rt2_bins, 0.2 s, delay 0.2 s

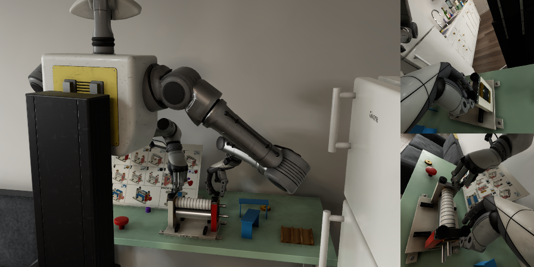R 459 -224 148, 0 0 -100, 35 94 0, 30, tips 15 27 135, 26 74 135, 7 74 135, -11 43 71. L 429 -62 151, 1 -1 -100, 72 69 0, 12, tips 16 -35 134, 26 -68 135, 7 -60 132, -11 -46 60. Base. Camera -945 -720 707, 91 37 -21, 38 -93 1

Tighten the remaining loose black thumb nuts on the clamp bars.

0 128 129 128 128 127 202 181 128 128 128 128 128 128 128 128 128 128 128 128 128 128 128 128 128 128 255 128 128 129 128 128 128 128 128 128 128 128 128 128 128 128
